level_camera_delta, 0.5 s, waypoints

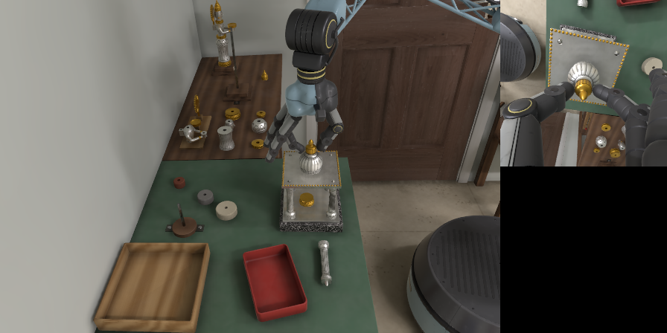R 96 589 808, 0 100 1, -100 0 -5, 27, tips 0 -26 175, 30 101 174, 0 24 177, -30 101 174. Camera 808, -5 62 78, 100 8 0

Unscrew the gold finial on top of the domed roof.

R500500500500599501508t500496500i500524483m500504500r500523483
